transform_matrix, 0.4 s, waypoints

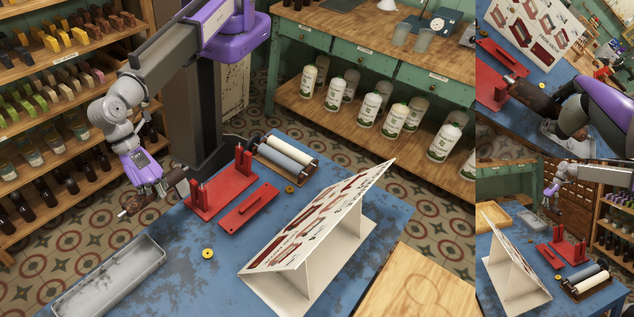R 292 -731 187, -6 1 -100, 98 -18 -6, 34, tips 15 22 122, 23 70 123, 6 71 123, -8 29 64, -17 31 56. Base. Camera 742 -1069 852, -36 59 -72, 85 53 2
matrix: 0.185 0.981 -0.063 0.292 0.983 -0.184 0.015 -0.731 0.003 -0.065 -0.998 0.187; gripper: 0.034; thumb: 0.015 0.022 0.122; index: 0.023 0.070 0.123; middle: 0.006 0.071 0.123; ring: -0.008 0.029 0.064; little: -0.017 0.031 0.056
base: 0.000 0.000 0.000

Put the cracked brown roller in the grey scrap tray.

matrix: 0.184 0.981 -0.064 0.293 0.983 -0.184 0.017 -0.732 0.005 -0.066 -0.998 0.186; gripper: 0.019; thumb: 0.018 0.054 0.109; index: 0.021 0.052 0.118; middle: 0.005 0.055 0.117; ring: -0.008 0.029 0.063; little: -0.017 0.031 0.058
base: 0.007 -0.110 0.001
